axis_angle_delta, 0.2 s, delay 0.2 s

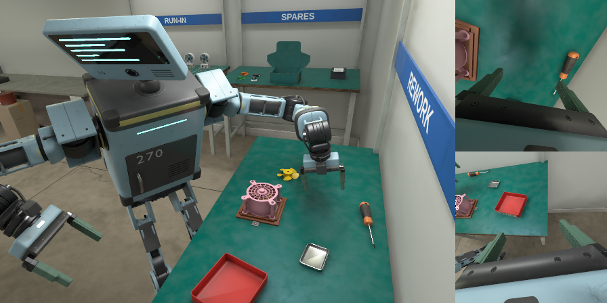R 449 -325 260, 48 57 -67, 77 -64 0, 110. L 466 425 126, 12 12 -98, 72 68 18, 110. Base. Camera 1016 -274 751, -75 44 -49, 53 84 -6

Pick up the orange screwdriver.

right position: -0.1 0.1 0.1; rotation: -0.95 -0.31 -0.02 0.1
left position: -0.1 0.1 0.0; rotation: -0.58 -0.81 -0.08 0.2
base: 1.6 -1.4 -2.5
